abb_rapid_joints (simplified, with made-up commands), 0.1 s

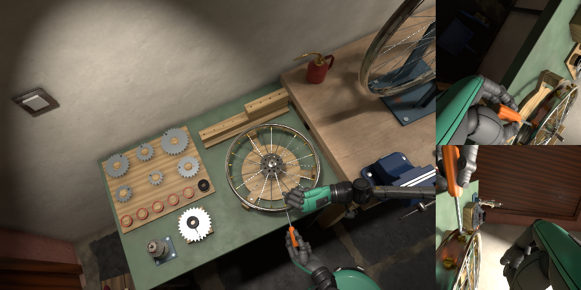R joints 57 48 -79 98 2 9 2, 554 -24 147, 83 36 -42, -25 92 31, 0, tips 21 44 80, 17 48 125, 6 44 75, -10 40 66, -23 39 60. L joints 3 22 -53 110 -44 -56 -136, 446 21 59, 93 -33 16, -27 -31 91, 11, tips 15 -32 124, 24 -58 125, 7 -58 125, -10 -43 56, -22 -42 50. Torso joints 332. Base. Camera 387 207 1181, 39 -13 -91, -54 -83 -11
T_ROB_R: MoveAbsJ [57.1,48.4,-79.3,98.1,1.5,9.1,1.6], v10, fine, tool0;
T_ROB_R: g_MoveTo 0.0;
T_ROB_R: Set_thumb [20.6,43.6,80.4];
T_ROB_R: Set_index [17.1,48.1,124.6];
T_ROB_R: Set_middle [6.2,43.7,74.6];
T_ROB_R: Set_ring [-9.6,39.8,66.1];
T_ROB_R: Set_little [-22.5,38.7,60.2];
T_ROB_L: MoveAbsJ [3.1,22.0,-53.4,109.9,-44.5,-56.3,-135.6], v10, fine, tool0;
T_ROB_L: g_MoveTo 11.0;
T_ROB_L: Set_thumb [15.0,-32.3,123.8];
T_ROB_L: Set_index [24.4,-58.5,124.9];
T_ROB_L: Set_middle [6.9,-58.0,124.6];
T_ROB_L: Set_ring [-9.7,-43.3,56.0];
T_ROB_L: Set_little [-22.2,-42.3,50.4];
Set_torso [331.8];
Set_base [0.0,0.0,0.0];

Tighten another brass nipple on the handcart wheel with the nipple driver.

T_ROB_R: Set_thumb [20.6,43.7,79.9];
T_ROB_R: Set_index [17.3,48.1,124.3];
T_ROB_R: Set_middle [6.2,43.7,74.5];
T_ROB_R: Set_ring [-9.7,40.0,66.7];
T_ROB_R: Set_little [-22.5,38.7,60.1];
T_ROB_L: MoveAbsJ [5.4,17.0,-58.3,101.8,-59.9,-66.8,-141.4], v400, fine, tool0;
T_ROB_L: g_MoveTo 0.0;
T_ROB_L: Set_thumb [16.6,-52.1,116.9];
T_ROB_L: Set_index [21.3,-45.2,119.3];
T_ROB_L: Set_middle [6.1,-51.1,121.8];
T_ROB_L: Set_ring [-9.8,-43.4,56.0];
T_ROB_L: Set_little [-21.9,-42.4,50.4];
Set_base [-0.1,-0.1,0.0];
